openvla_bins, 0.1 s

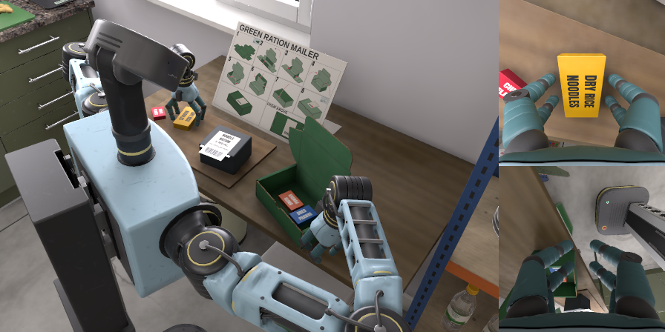R 159 183 1028, -12 60 79, -85 35 -39, 23, tips 19 -20 131, 19 19 131, -19 19 131, -19 -20 131. L -208 -165 1550, -1 74 67, 94 24 -25, 73, tips 19 44 131, 19 -45 131, -19 -44 131, -19 44 131. Base. Camera 1815, 1 -74 -68

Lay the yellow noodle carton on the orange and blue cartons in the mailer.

128 128 128 128 128 128 53 128 128 128 128 128 128 128 128 128 128 128 128 128 128 128 128 128 128 112 128 126 128 128 131 128 128 130 128 128 125 128 128 128 128
